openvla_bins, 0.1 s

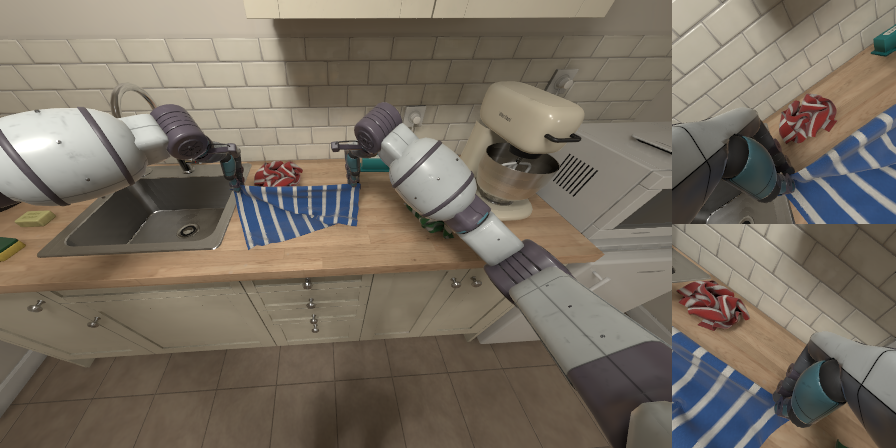R 56 -149 748, 0 68 73, -15 -73 67, 0, tips 20 46 153, 30 57 153, 6 60 154. L -312 -130 715, -1 67 74, 2 74 -67, 0, tips 21 -43 155, 29 -60 154, 6 -59 154. Base. Head -5 45. Camera 1449, 0 -71 -71

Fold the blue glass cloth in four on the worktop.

131 126 118 131 126 128 1 128 128 128 128 128 128 128 128 128 131 126 119 131 129 128 0 128 128 128 128 128 128 128 128 128 128 128 128 128 128
